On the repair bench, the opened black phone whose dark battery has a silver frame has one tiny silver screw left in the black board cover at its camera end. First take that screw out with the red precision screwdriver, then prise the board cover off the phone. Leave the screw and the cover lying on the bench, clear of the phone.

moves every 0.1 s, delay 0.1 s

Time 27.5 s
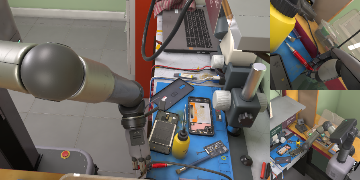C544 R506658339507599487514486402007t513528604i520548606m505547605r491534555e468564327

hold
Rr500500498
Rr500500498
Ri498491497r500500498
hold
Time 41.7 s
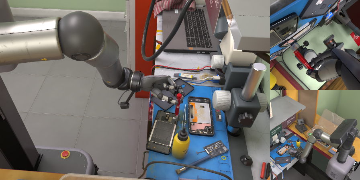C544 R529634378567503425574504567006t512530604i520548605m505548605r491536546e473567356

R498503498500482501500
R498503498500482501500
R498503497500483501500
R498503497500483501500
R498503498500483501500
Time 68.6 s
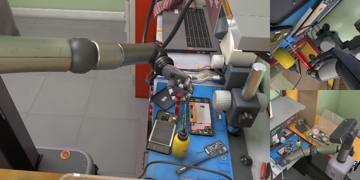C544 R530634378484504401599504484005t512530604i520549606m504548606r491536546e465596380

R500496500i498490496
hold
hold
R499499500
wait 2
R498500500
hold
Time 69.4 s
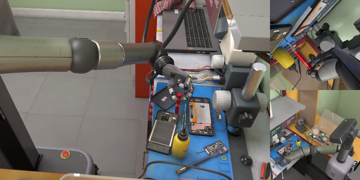C544 R530633378484504401599505484005t512530604i520549606m504548606r491536546e465596379

R498500500
R499501500
R499501501499500500500
R499502501
hold
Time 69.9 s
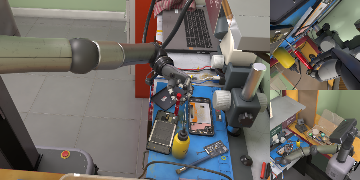C544 R530634378484504401599505484005t512530604i520549606m504548606r491536546e465596380

hold
hold
hold
R500497500
R499495500
R500496499
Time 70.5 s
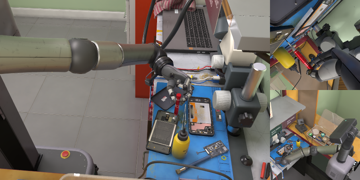C544 R530634378484503401599505484005t512530604i520548606m504548606r491536546e465596380

hold
hold
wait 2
Re499505499
hold
R499500500e498508498
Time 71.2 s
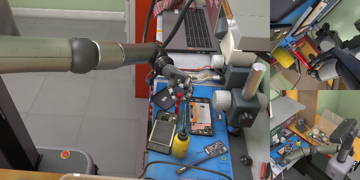C544 R530633378484503401599505484005t512530604i520548606m504548606r491536546e465597379

R499500500499500499500e498507500
R499501501
R500500501499500498500
R500500501499500499500
hold
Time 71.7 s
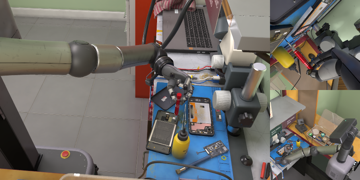C544 R530634378484503401599503484005t512530604i520548606m504548606r491536546e464599380

hold
R499500500
hold
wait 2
R499497500
R499495500
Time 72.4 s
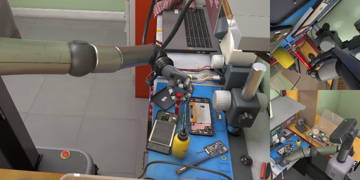C544 R530634378484502401599503484005t512530604i520548606m504548606r491536546e464599380

hold
hold
R499499500
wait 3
R499500500501500500500
hold
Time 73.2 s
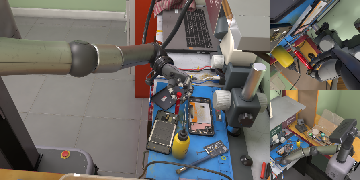C544 R530633378484502401599503484005t512530604i520548606m504548606r491536546e464598379

R499501500
hold
R500502500
hold
hold
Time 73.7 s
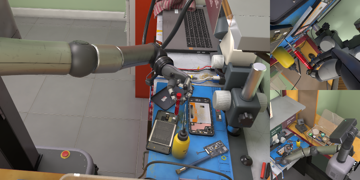C544 R530634378484503401599503484005t512530604i520548606m504548606r491536546e464599379

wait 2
R499501500
R499503500
R499503501500498500500e501504494
R498502501500495500500e507502482
R498502500500491500500e512498470
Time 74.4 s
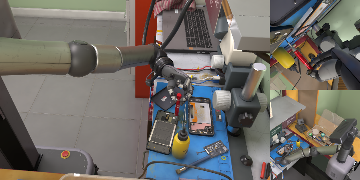C544 R530634378485503401599503485005t512530604i520548606m504548606r491536546e464599378

R498502499500488500500
R497502499500485500500
R497501499500484501500
R496501499500483501500
R496502499500483501500t505516494
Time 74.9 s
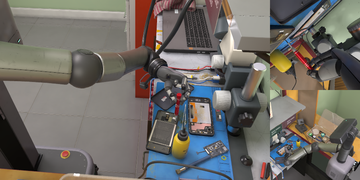C544 R530634378503503400600503503005t511530604i520548606m504548606r491536546e470596364

R496502499501483500500
R497502499501483500500
R497502499500483501500
R497502499500483501500
R497502499500483501500e501493474
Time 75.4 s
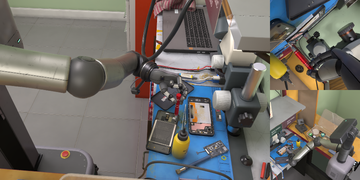C544 R530634378526503404596503526005t512530604i520548606m504548606r491536546e472592354

R497502499500482500500
R497502499500482500500
R497502498500482500500
R497502498500483501500
R497502498500483501500
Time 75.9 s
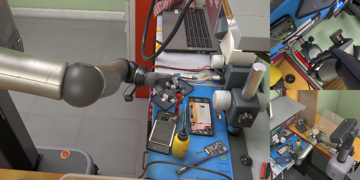C544 R529634378549502413587503549005t512530604i520548606m504548606r491536546e472588344

R497502499500483501500
R498502498500483501500
R498502498500483501500e497490479
R498502498500482501500
R497502498500482500500
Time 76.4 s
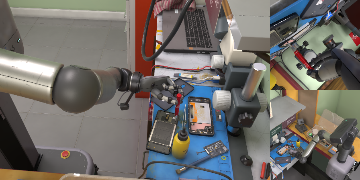C544 R529634377568502427573503568005t512530604i520548606m504548606r491536546e471583336

R497502498500482500500
R498502498500483501500
R498502498500483501500
R498502498500483501500e493489479
R498502498500482501500
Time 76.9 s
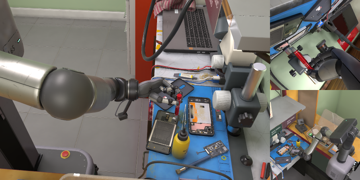C544 R529634377583502445555503583005t512530604i520548606m504548606r491536546e470578328

R498502498500482500500
R499502497500482500500
R499502497500483500500
R499502498500483501500
R499502498500483501500
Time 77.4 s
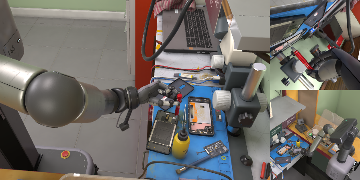C544 R529634377594502466534502594005t512530604i520548606m504548606r491536546e467574321

R499502498500482501500
R499502497499482501500t506516494m500491496e492493486
R499502498499482500500
R499502497499483500500
R499502498500483500500
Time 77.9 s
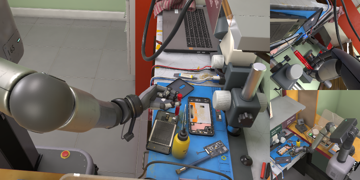C544 R529634377599502490510503599005t512530604i520548606m505548606r491536546e464571317

R500502497500482501500
R500502497500482501500
R500503497499482501500
R500503498499483501500
R500502498499483501500e499498499
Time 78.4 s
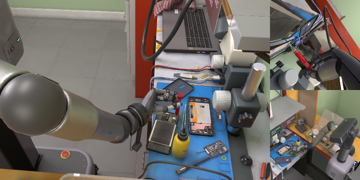C544 R529634376599502514486503599005t512530604i520548606m505547606r491536546e463569315

R500502498499483501500
R500503498499482501500
R500503498500482500500
R500503498500482501500
R500503498499484501500
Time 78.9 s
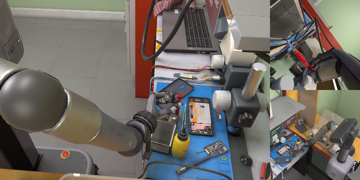C544 R529634376593501537463503593005t512530604i520548606m505547606r491536546e464568317

R500502499499488501500
hold
hold
hold
hold
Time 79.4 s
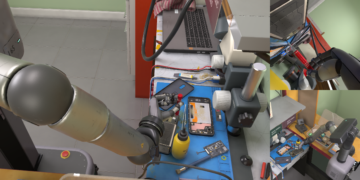C544 R529634376588502548452503587005t512530604i520548606m505547606r491536546e465568319

R500498501
R500494501500503500500
R500494503500516500500
R499494505501531499500
R497496507500542500500
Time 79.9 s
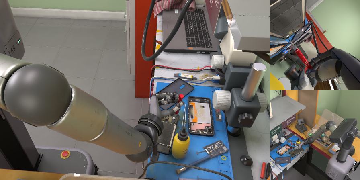C544 R530633376594501535465503594005t515529605i520548606m505546605r491536546e463567316

R495498508500547501500
R496500509499548502500t501517494m500494497
R498502508499549502500
R500503507498550502500
R500503506498551502500
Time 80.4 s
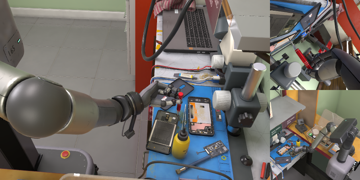C544 R530632377596502470530501596005t514529605i520548606m505546606r491536546e466574319

R501502505498551502500e520533551
R501501506499551501500e516536555
R503501505499551501500
R503500505500551500500
R504500505500551500500
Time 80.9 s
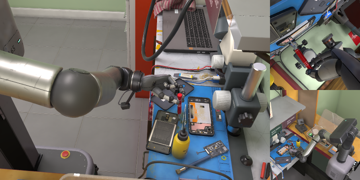C544 R530633377554503416584503554005t514529605i520548606m505546606r491536546e472587341

R504499505500549500500t501517494i499491497
R503499504500543500500
R502499502500535500500
R502499501501530500500
R502499500501525500500
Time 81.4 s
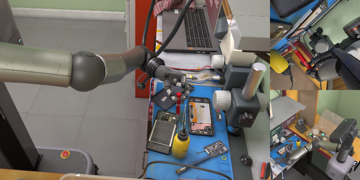C544 R530633378498503400600503499006t514529605i521548606m505547606r491536546e469596367

R501500500500517500500
R500500499
hold
hold
hold
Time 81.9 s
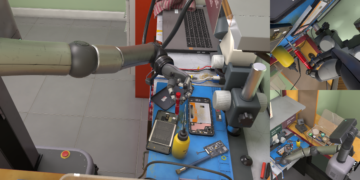C544 R530633378484503401599504484006t514529605i521548606m505547606r491536546e464599379

hold
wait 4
Re501496501
hold
hold
hold
